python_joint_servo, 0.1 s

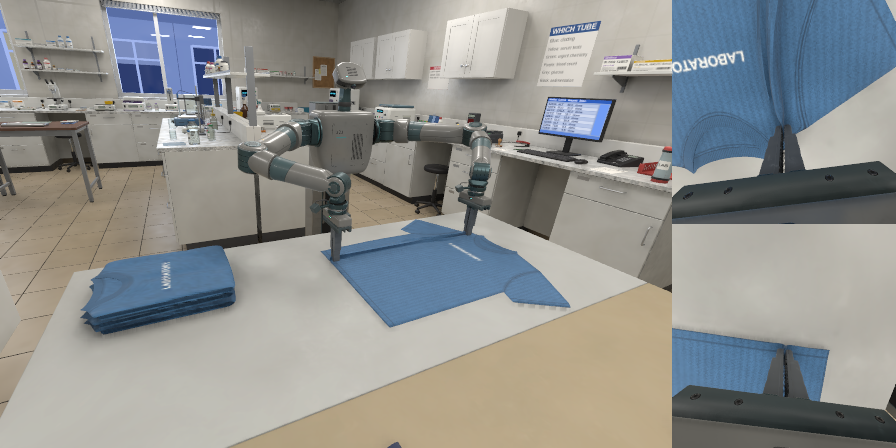R joints 83 45 -92 90 -95 83 -46, 657 -307 15, 0 0 -100, -100 -1 0, 4. L joints 96 44 -113 90 -86 71 -45, 654 313 15, 1 -1 -100, -100 0 -1, 4. Torso joints 645. Base. Camera 1559 -745 555, -83 40 -38, 42 91 4
right.servo_j([1.454, 0.787, -1.614, 1.563, -1.655, 1.441, -0.795])
right.gripper.move(0.004)
left.servo_j([1.674, 0.771, -1.970, 1.575, -1.494, 1.231, -0.793])
left.gripper.move(0.004)
torso.move(0.645)
base.move(0.000, 0.000, 0.000)

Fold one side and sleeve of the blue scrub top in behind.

right.servo_j([1.468, 0.785, -1.607, 1.556, -1.645, 1.457, -0.793])
left.servo_j([1.688, 0.766, -1.961, 1.561, -1.478, 1.254, -0.805])
